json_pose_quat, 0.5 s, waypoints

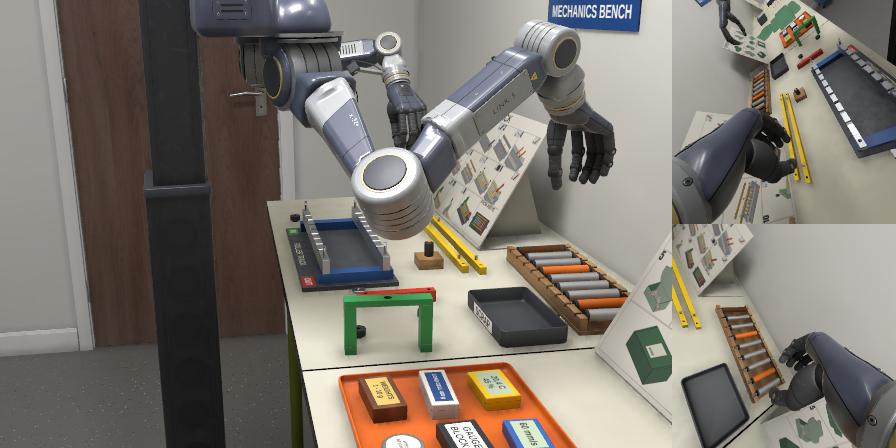R 476 -323 251, 0 5 -100, 87 50 3, 42, tips 15 18 124, 21 75 125, 4 76 125, -12 76 122, -27 79 110. L 401 300 204, 0 0 -100, -9 100 0, 26, tips 15 -26 125, 21 -67 126, 4 -67 125, -13 -68 122, -27 -69 109. Base. Camera -125 -1363 511, 21 94 -28, 98 -22 -2
{"right": {"position": [0.476, -0.323, 0.251], "rotation": [0.012, -0.500, -0.865, -0.024], "gripper": 0.042, "thumb": [0.015, 0.018, 0.124], "index": [0.021, 0.075, 0.125], "middle": [0.004, 0.076, 0.125], "ring": [-0.012, 0.076, 0.122], "little": [-0.027, 0.079, 0.110]}, "left": {"position": [0.401, 0.300, 0.204], "rotation": [0.000, -0.046, 0.999, -0.001], "gripper": 0.026, "thumb": [0.015, -0.026, 0.125], "index": [0.021, -0.067, 0.126], "middle": [0.004, -0.067, 0.125], "ring": [-0.013, -0.068, 0.122], "little": [-0.027, -0.069, 0.109]}, "base": [0.000, 0.000, 0.000]}

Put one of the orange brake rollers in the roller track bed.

{"right": {"position": [0.516, -0.255, 0.179], "rotation": [0.012, -0.334, -0.941, -0.049], "gripper": 0.032, "thumb": [0.015, 0.021, 0.124], "index": [0.021, 0.071, 0.125], "middle": [0.004, 0.073, 0.125], "ring": [-0.012, 0.073, 0.122], "little": [-0.028, 0.077, 0.109]}}
